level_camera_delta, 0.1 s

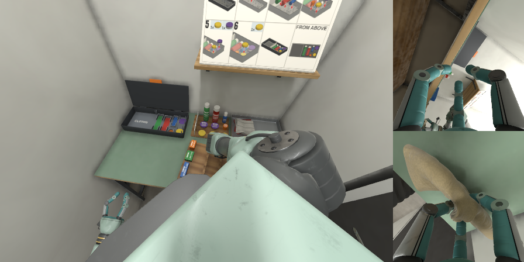R 353 679 223, -1 100 -4, 95 2 31, 15, tips 0 -10 147, 28 12 145, 4 6 144. L -361 727 159, 12 0 99, -87 -49 10, 33, tips 0 25 147, 21 -12 147, -22 -12 147. Base. Head -42 52. Camera 1539, 0 79 61, 100 0 0

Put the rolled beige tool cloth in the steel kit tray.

R500495500500500500505t500528481i470486484m526478472 L500500500500500500501t500500500i500500500m500500500 B500500500
